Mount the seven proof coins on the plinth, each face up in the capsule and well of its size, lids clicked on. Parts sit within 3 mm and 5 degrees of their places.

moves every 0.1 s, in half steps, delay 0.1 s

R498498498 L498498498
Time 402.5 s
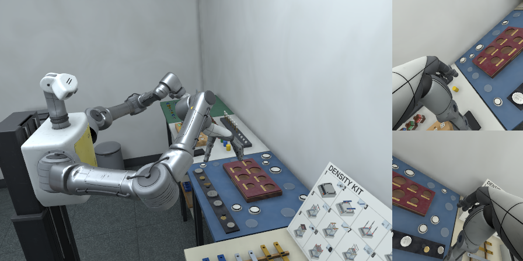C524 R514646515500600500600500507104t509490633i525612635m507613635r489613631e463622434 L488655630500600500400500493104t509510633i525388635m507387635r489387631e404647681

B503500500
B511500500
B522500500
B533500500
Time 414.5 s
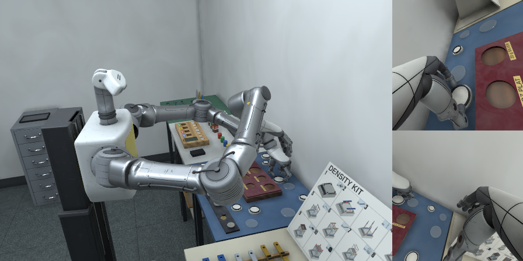C524 R558646518500600500600500507104t509490633i525612635m507613635r489613631e508622437 L582711574500600500432500574025t515479623i517421624m506453581r489456571e495647644

Lt500498499i501505498m500500497r500500498
Lt500494499i501507498m500500496r500500497
Lt500492499r500500497
L498498500t501491498i501508498m500500497r500500497
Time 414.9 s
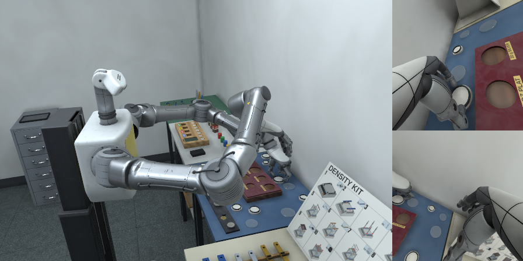C524 R558646518500600500600500507104t509490633i525612635m507613635r489613631e508622437 L582711574500600500432500574026t515480622i517422623m506453577r489456569e495647644

Lt501491498m500500497r500500497
Lt501491499m500500497r500500497
Lt501491499m501500497r500500497
Lt501491499m501500497r500499497
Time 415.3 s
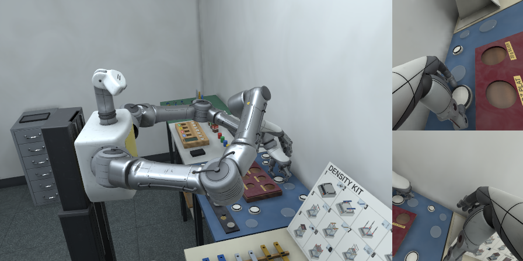C524 R558646518500600500600500507104t509490633i525612635m507613635r489613631e508622437 L582711574500600500432500574026t515479622i517422624m506453574r489456565e495647644

hold
Lt501491498m500500497r500499497
L498496500
hold
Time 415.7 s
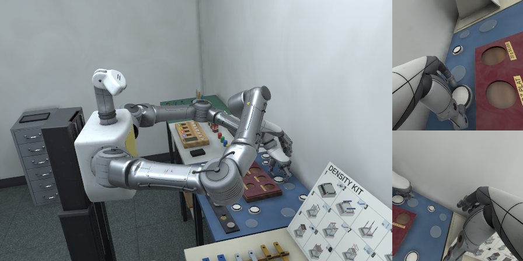C524 R558646518500600500600500507104t509490633i525612635m507613635r489613631e508622437 L582711574500600500432500574026t515479623i517422624m507453570r489455562e495647644

L498494500t501491498m500499498r500498499
L496494499
L496490499
L498488502
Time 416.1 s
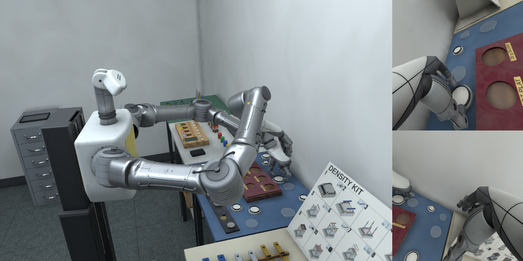C524 R558646518500600500600500507104t509490633i525612635m507613635r489613631e508622437 L582711574500600500432500574026t515479623i517422624m507452568r489453560e495647644

L498484502
L498480500
L496472499
L493464503500498500500
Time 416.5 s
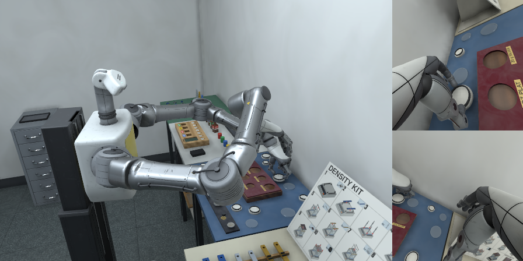C524 R558646518500600500600500507104t509490633i525612635m507613635r489613631e508622437 L582707574500600500432500574026t515479623i517422624m507452568r489453560e495646645

L486456509500494500500
L467454520500486500500e479472537
L448458537500476500500e467474553
L431474548498468502500e452484566
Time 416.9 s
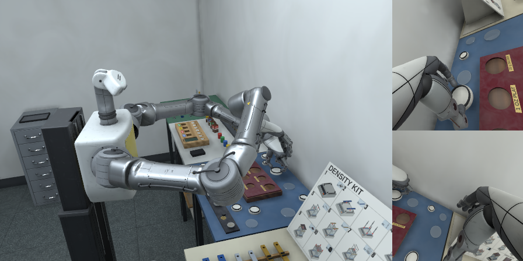C524 R558647518500600500600500507104t509490633i525612635m507613635r489613631e508622437 L578699577500600500427500569026t515479623i517422624m507452568r489453560e492641649

L424490552498464502500e446502565
L427504551498466502500e448512557
L437504543498470502500e452510548
L451506531500478502500
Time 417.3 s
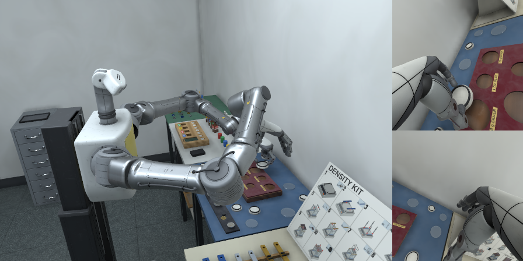C524 R558646518500600500600500507104t509490633i525612635m507613635r489613631e508622437 L563697587500600499413501549026t515479623i517422624m507452568r489453560e481640663

L467504520500486502500
L482502511500492502500
L491502506
L494500501502498500500
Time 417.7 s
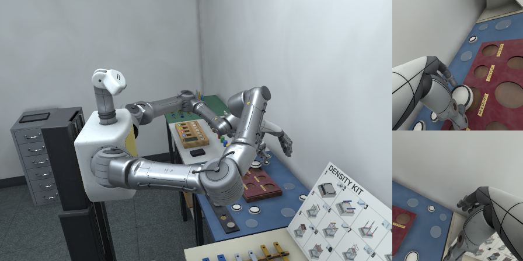C524 R558646518500600500600500507104t509490633i525612635m507613635r489613631e508622437 L557698591500600498409501540026t515479623i517422624m507452568r489453560e475641669

hold
hold
L498498500
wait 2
L496508489
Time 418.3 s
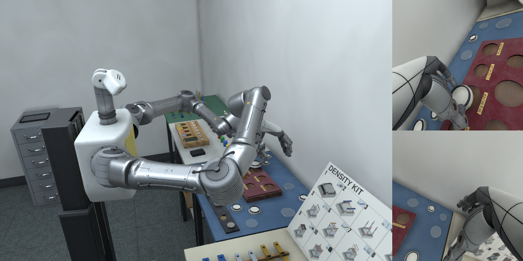C524 R558646518500600500600500507104t509490633i525612635m507613635r489613631e508622437 L557698591500600499408500540026t515479623i517422624m507452568r489453560e475641669

L496520481
L495524483
L498520491
L496516497
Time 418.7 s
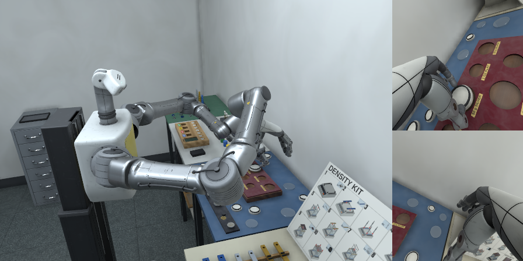C524 R558646518500600500600500507104t509490633i525612635m507613635r489613631e508622437 L557702588499600499408500540026t515479623i517422624m507452568r489453560e476644668

L498512500
L498506500
L498502500
L498500500
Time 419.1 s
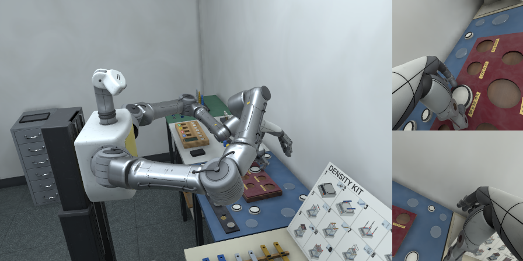C524 R558646518500600500600500507104t509490633i525612635m507613635r489613631e508622437 L557705588500600499408500540026t515479623i517422624m507452568r489453560e476646667

L498500500
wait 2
Lt501496499i501505499
L498496500t500500501i500501500
L498490500t500501500i500499500
L500484500t500501500
L501474504t500502500i500497500m500500501r500501501
